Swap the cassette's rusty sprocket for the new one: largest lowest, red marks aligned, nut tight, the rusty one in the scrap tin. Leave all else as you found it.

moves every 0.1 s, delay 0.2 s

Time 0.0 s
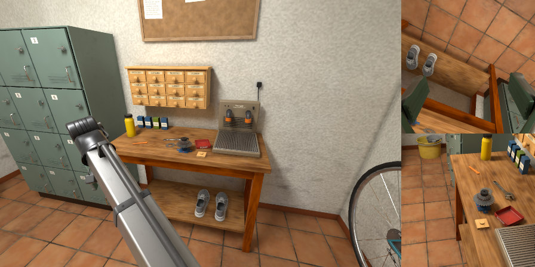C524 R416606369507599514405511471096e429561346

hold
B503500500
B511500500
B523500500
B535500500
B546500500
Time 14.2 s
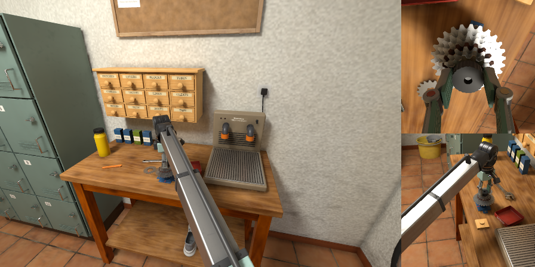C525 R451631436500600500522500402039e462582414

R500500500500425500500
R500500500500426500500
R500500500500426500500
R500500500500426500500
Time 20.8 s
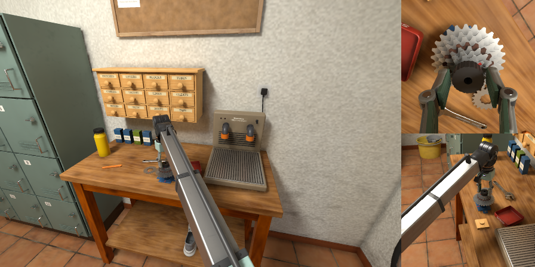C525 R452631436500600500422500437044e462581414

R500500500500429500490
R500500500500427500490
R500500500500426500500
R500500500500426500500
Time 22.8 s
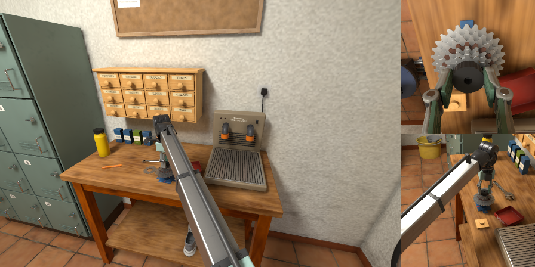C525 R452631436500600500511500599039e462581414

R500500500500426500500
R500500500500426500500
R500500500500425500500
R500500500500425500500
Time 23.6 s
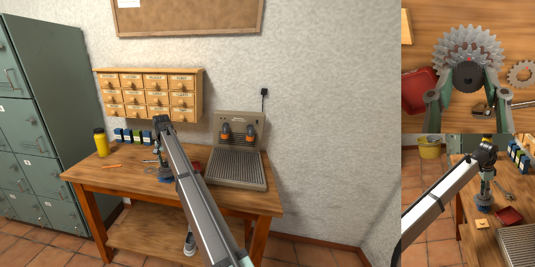C525 R452631436500600500401500512039e462581414

hold
hold
hold
R500500500500504500510
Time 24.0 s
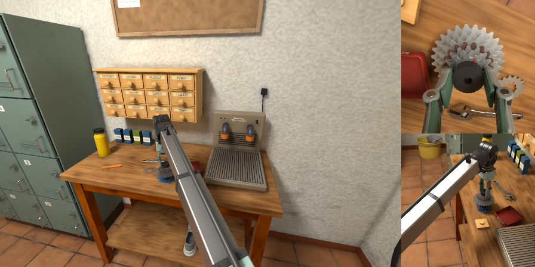C525 R452631436500600500403500478039e462581414

R500500500500511500507
R500500500500530500500
R500500500500550500500
R500500500500564500500
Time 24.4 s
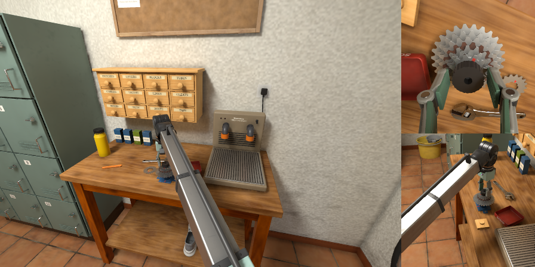C525 R452631436500600500402500481048e462581414

R500500500500571500500
R500500500500573500500
R500500500500574500500
R500500500500574500500
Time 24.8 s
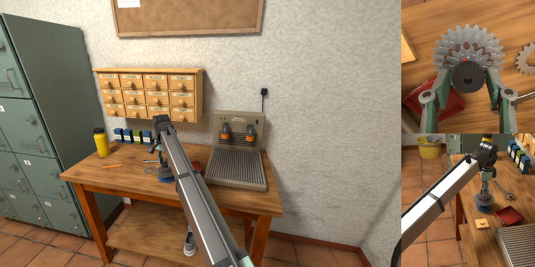C525 R452631436500600500414500550046e462581414

R500500500500574500500
R500500500500574500500
R500500500500574500500
R500500500500574500500
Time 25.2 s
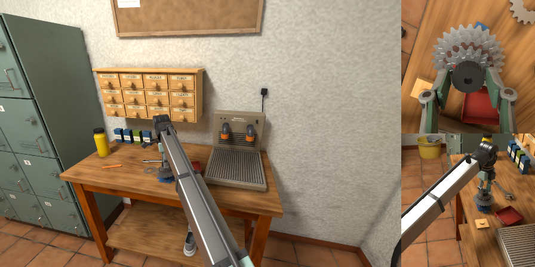C525 R452631436500600500479500598046e462581414

R500500500500574500500
R500500500500574500500
R500500500500574500500
R500500500500573500500
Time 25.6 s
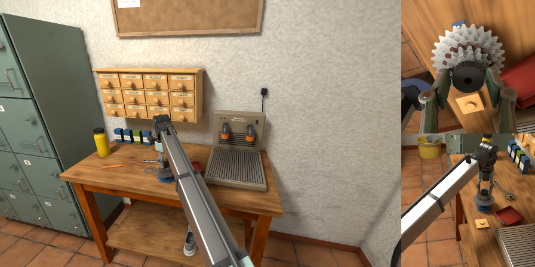C525 R452631436500600500557500582046e462581414

R500500500500573500500
R500500500500574500500
R500500500500574500500
R500500500500574500500
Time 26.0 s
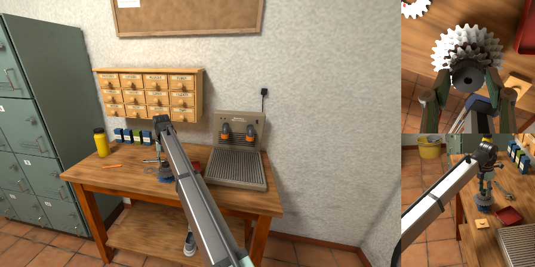C525 R452631436500600500599500514046e462581414

R500500500500574500500
R500500500500574500500
R500500500500574500500
R500500500500574500500
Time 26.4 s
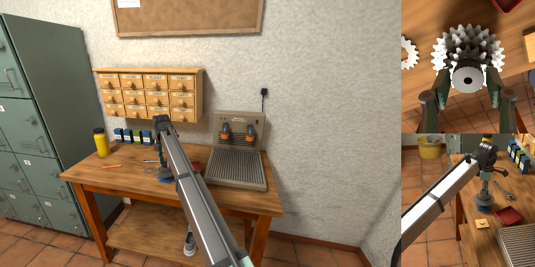C525 R452631436500600500583500445046e462581414

R500500500500574500500
R500500500500574500500
R500500500501574500500
R500500500501574500500
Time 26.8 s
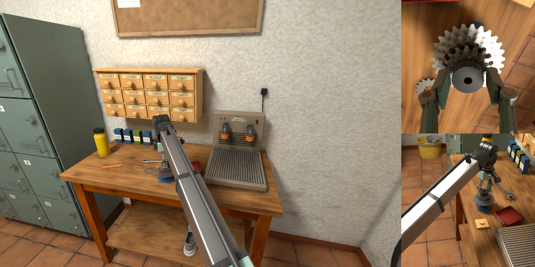C525 R452631436500600500505500400046e462581414

R500500500501570500500
R500500500500551500500
hold
hold
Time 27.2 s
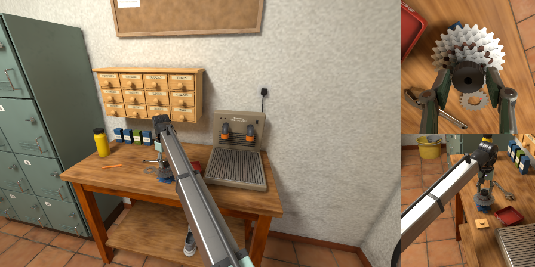C525 R452631436500600500432501427046e462581414

R500500500500503500500
hold
hold
hold
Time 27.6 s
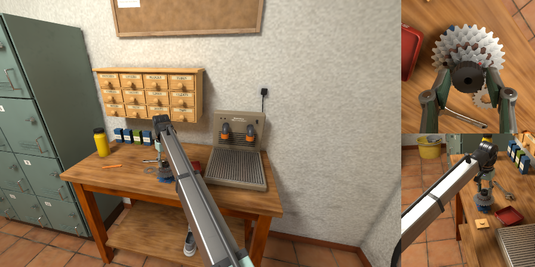C525 R452631436500600500421500439046e462581414

R500500500500498500460
R500500500500493500460
R500500500500473500460
R500500500500452500461
R500500500500436500500
R500500500500429500500
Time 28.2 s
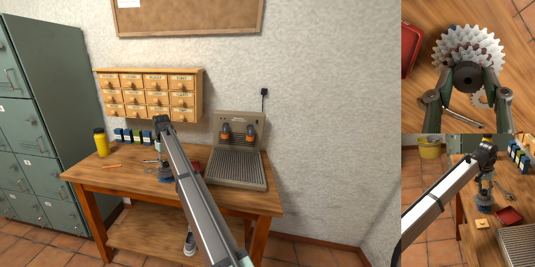C525 R452631436500600500426500432039e462581414

R500500500500427500500
R500500500500426500500
R500500500500426500500
R500500500500425500500
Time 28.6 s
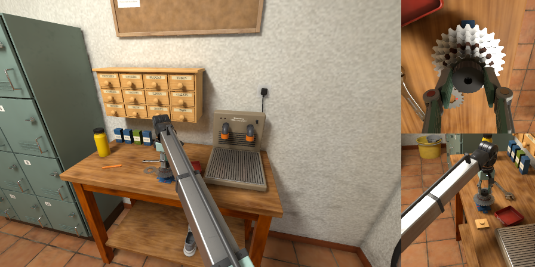C525 R452631436500600500481500402039e462581414

R500500500500425500500
R500500500500425499500
R500500500500426499500
R500500500500426499500
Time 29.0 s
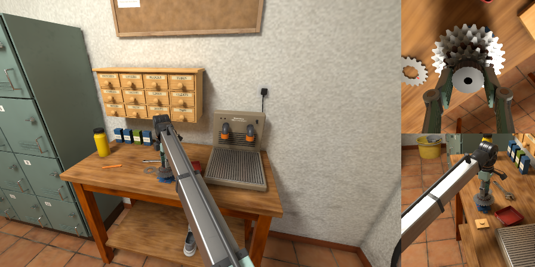C525 R452631436500600500568500427039e462581414

R500500500500426499500
R500500500500425499500
R500500500500425499500
R500500500500425499500
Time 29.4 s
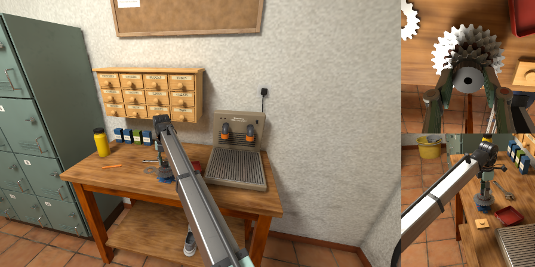C525 R452630436500600500600500500039e462581414

R500500500500426499500
R500500500500426499500
R500500500500426499500
R500500500500425499500
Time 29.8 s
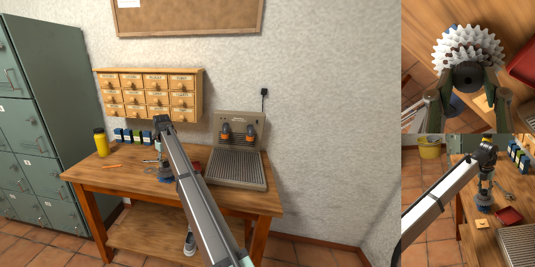C525 R452630436500600500567500574039e462581414

R500500500500425500500
R500500500500425500500
R500500500500426500500
R500500500500426500500
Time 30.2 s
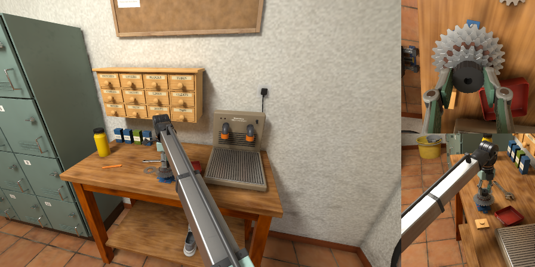C525 R452630436500600500490500600039e462581414

R500500500500426500500
R500500500500426500500
R500500500500425500500
R500500500500429500500
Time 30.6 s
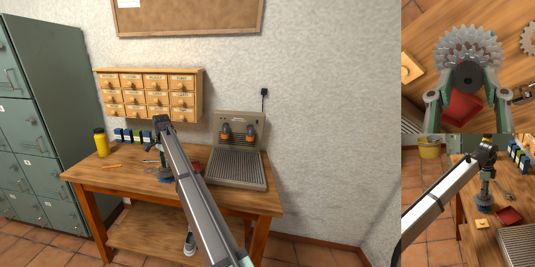C525 R451630436500600500420500560039e462581414

R500500500500448500500
hold
hold
hold
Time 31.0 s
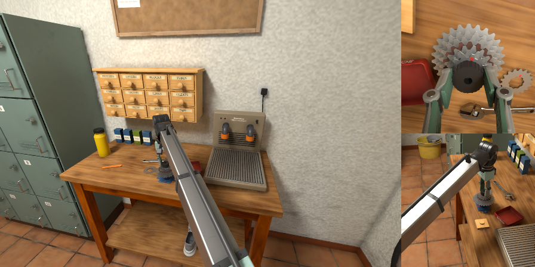C525 R451630436500600500401500487039e462581414

R500500500500499500500
hold
hold
R500500500500504500510
R500500500500511500507
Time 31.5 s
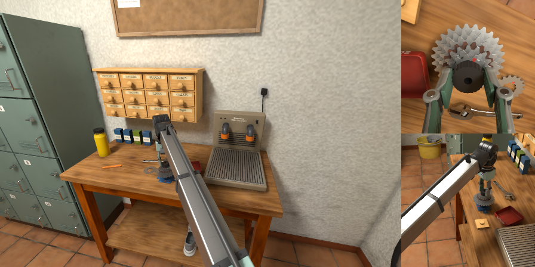C525 R452630436500600500403500477039e462581414

R500500500500530500500
R500500500500549500500
R500500500500564500500
R500500500500571500500
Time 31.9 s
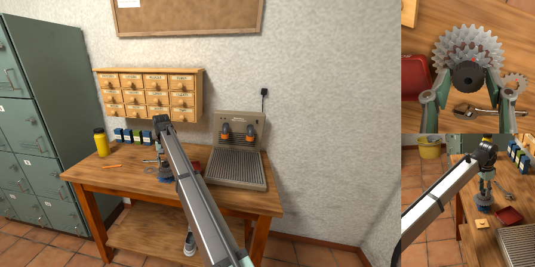C525 R452630436500600500401500489046e462581414

R500500500500573500500
R500500500500574500500
R500500500500574500500
R500500500500574500500
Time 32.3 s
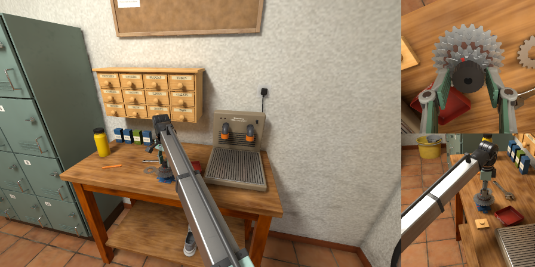C525 R452630436500600500419500559046e462581414

R500500500500574500500
R500500500500574500500
R500500500500574500500
R500500500500574500500
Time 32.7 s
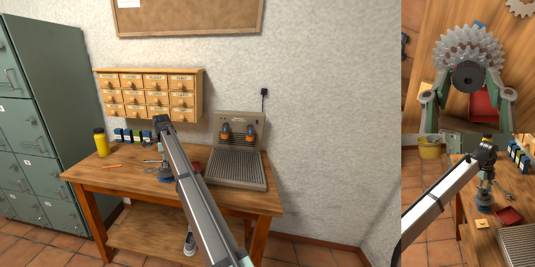C525 R452630436500600500489500599046e462581414

R500500500500574500500
R500500500500574500500
R500500500500574500500
R500500500500574500500
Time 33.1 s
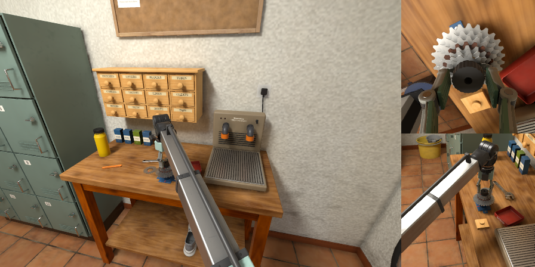C525 R452630436500600500565500576046e462581414

R500500500500574500500
R500500500500573500500
R500500500500573500500
R500500500500574500500
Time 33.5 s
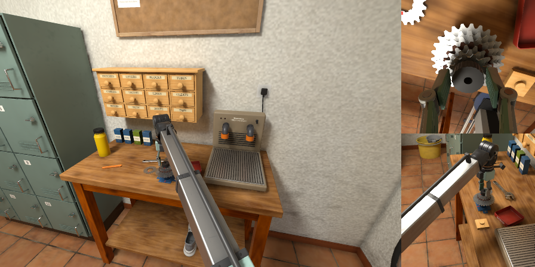C525 R452630436500600500599500513046e462581414

R500500500500574500500
R500500500500574500500
R500500500500574500500
R500500500500574500500
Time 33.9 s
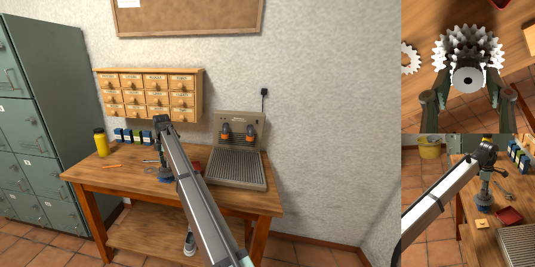C525 R452630436500600500570500429046e462581414

R500500500500574500500
R500500500500574500500
R500500500500574500500
R500500500500570500500
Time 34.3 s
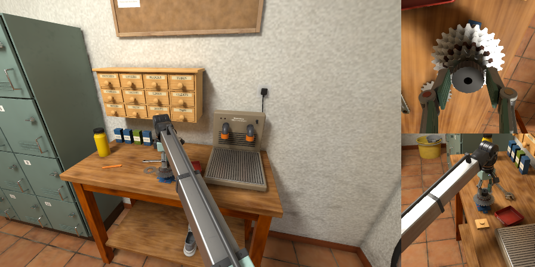C525 R452630436500600500495500400046e462581414

R500500500500551500500
hold
hold
hold
